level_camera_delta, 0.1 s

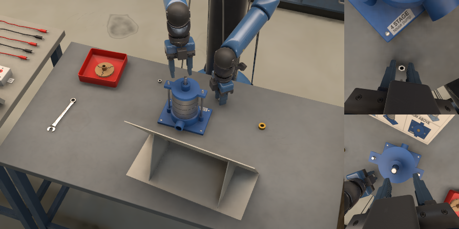R 13 1204 1117, 4 98 -21, -98 0 -20, 50. L 167 1411 1167, 0 100 1, -35 0 94, 26. Base. Camera 1426, -1 79 61, 100 1 0

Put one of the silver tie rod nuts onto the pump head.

R477518542505472502477 L500501501500500500474 B500500500
